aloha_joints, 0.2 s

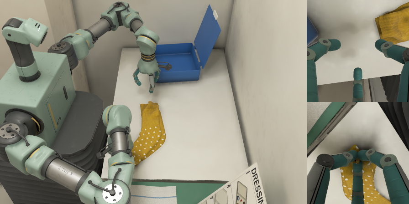R joints 84 24 -83 132 -132 120 131, 334 -67 34, 0 0 -100, -43 90 0, 2, tips 0 -9 145, 7 4 145, -9 5 145. L joints 98 69 -91 128 -122 114 -43, 367 325 74, 0 0 -100, 44 -90 0, 67, tips 0 41 146, 36 -21 146, -36 -21 146. Torso joints 246. Base. Camera 567 -754 1049, -12 70 -70, 99 16 0
[1.706, 1.209, -1.581, 2.242, -2.122, 1.996, -0.744, 0.47, 0.000, 0.041, 0.146, 0.036, -0.021, 0.146, -0.036, -0.021, 0.146, 1.469, 0.425, -1.452, 2.308, -2.306, 2.089, 2.293, 0.01, 0.000, -0.009, 0.145, 0.007, 0.004, 0.145, -0.009, 0.005, 0.145, 0.246, 0.000, 0.000, 0.000]

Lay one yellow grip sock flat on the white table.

[1.706, 1.210, -1.582, 2.241, -2.122, 1.995, -0.745, 0.47, 0.000, 0.041, 0.146, 0.036, -0.021, 0.146, -0.036, -0.021, 0.147, 1.571, 0.314, -1.441, 2.125, -2.200, 2.138, 2.175, 0.00, 0.000, 0.003, 0.139, -0.006, -0.003, 0.136, 0.006, -0.003, 0.136, 0.246, 0.000, 0.000, 0.000]
